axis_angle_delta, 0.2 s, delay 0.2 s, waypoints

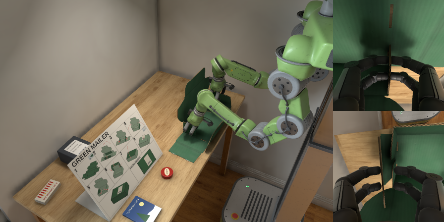R 429 -119 124, 4 -24 -97, 5 97 -24, 23, tips 19 -21 130, 18 18 130, -18 17 130, -18 -23 130. L 481 117 33, 29 -1 -96, 2 100 0, 0, tips 18 9 129, 18 -6 128, -18 -7 128, -18 9 128. Base. Camera 41 1109 1042, 39 -67 -63, -87 -50 -1

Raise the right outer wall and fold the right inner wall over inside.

right position: 1.9 -0.1 0.0; rotation: 0.02 0.02 1.00 2.5; gripper: 2.6; thumb: 0.0 0.0 0.1; index: 0.0 0.3 0.1; middle: 0.0 0.4 0.1; ring: 0.0 0.2 0.1
left position: 0.8 0.2 -1.0; rotation: 0.09 0.37 0.92 2.8; thumb: 0.0 -1.1 -0.8; index: 0.0 1.9 -1.3; middle: 0.0 1.8 -1.3; ring: 0.0 -2.2 -1.3
base: -1.3 2.2 -2.6
